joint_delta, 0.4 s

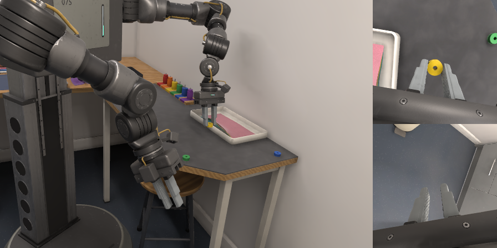R joints 93 24 -123 101 -46 -33 65, 609 -178 90, 52 6 -85, 85 10 53, 21. L joints 91 56 -117 122 -54 -20 118, 452 317 91, 22 -14 -96, -52 -85 0, 25. Torso joints 741. Base. Camera 918 -718 563, -44 81 -40, 85 51 10

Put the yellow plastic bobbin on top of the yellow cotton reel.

R501500500501498500501500 L547664474532483521439490 T499 B500500500
